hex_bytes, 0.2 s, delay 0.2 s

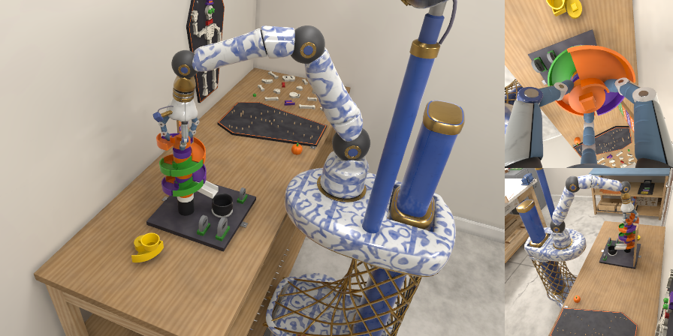R -191 687 1065, -12 99 5, -32 -9 94, 52, tips 0 -34 146, 30 17 146, -29 17 146. Base. Camera 999, 3 59 80, 100 -5 0

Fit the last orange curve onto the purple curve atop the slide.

7F47F784B800800800BC2800800800800800800800800800800800800
